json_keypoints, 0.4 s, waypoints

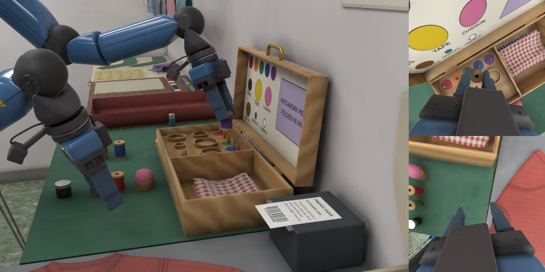R 414 -333 853, 32 12 -94, 34 -94 0, 60. L 689 -47 894, 31 -26 -91, -64 -77 0, 28. Base. Camera 453 -1056 1177, 17 94 -31, 98 -19 -3
{"right": {"points": [375.0, -347.3, 965.3, 400.0, -295.4, 852.7, 427.3, -370.8, 852.6]}, "left": {"points": [651.8, -16.0, 1003.6, 673.7, -65.7, 893.9, 704.8, -28.7, 894.0]}, "base": [0.0, 0.0, 0.000]}

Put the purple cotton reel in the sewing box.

{"right": {"points": [374.9, -346.2, 965.9, 399.6, -295.1, 852.8, 427.0, -370.6, 853.2]}, "left": {"points": [659.8, -70.4, 991.5, 691.0, -109.7, 882.0, 703.9, -94.4, 882.0]}, "base": [0.2, -0.4, 0.000]}
